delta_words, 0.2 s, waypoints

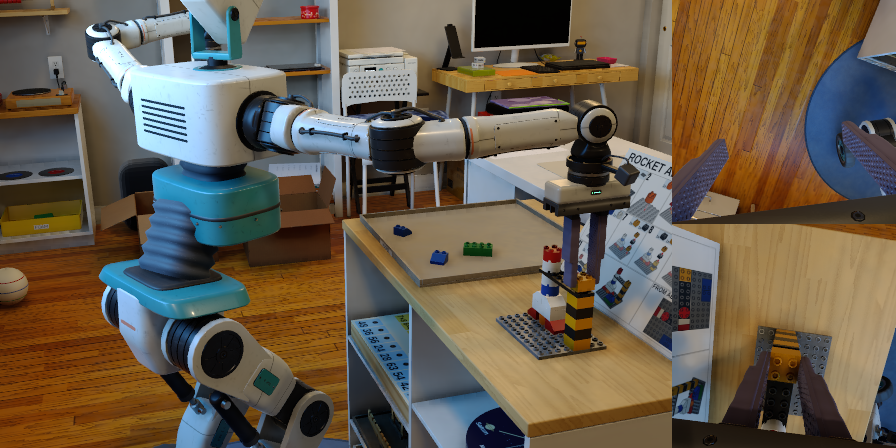R 392 508 1217, 1 100 0, -97 1 -26, 31. L -352 403 2232, 0 100 0, 67 0 -74, 128. Base. Camera 640, -1 32 95, 100 3 0

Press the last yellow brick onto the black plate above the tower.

R down 10 tipleft 1 close 31 L right 2 up 2 near 1 tipaway 0
